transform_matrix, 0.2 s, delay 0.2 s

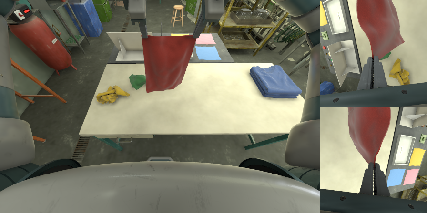R 651 -164 1325, 47 0 -88, 88 0 47, 3. L 649 67 1326, 47 1 -88, -88 0 -47, 3. Base. Head 0 58. Camera 126 -1 1557, 53 0 -85, 0 -100 0
right matrix: -0.005 0.883 0.469 0.651 1.000 0.004 0.003 -0.164 0.001 0.469 -0.883 1.325; gripper: 0.003
left matrix: 0.007 -0.884 0.467 0.649 -1.000 -0.005 0.005 0.067 -0.002 -0.467 -0.884 1.326; gripper: 0.003
base: 0.000 0.000 0.000
head: -0.002 1.011

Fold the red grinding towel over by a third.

right matrix: -0.006 0.847 0.532 0.668 1.000 0.004 0.004 -0.185 0.002 0.532 -0.847 1.359; gripper: 0.005
left matrix: 0.007 -0.851 0.526 0.667 -1.000 -0.004 0.007 0.047 -0.003 -0.526 -0.851 1.361; gripper: 0.004
